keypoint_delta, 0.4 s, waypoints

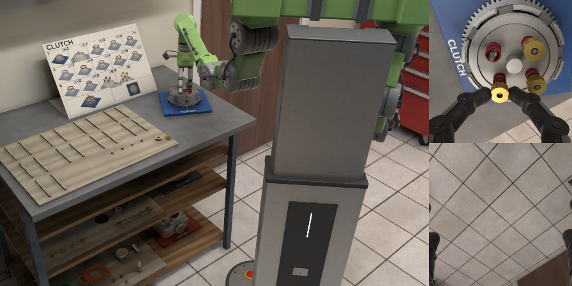R 633 891 1521, 0 100 0, -100 0 6, 126, tips 18 -74 147, 18 74 147, -18 74 147, -18 -74 147. L -90 873 1748, 0 100 0, -2 0 100, 126, tips 18 103 129, 18 -104 128, -18 -16 147, -18 15 149. Base. Camera 976, 2 55 83, 100 -3 0

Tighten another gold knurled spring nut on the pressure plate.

R500500500 L507501513615500448383500555t500500500i500499498m500505498r500494498
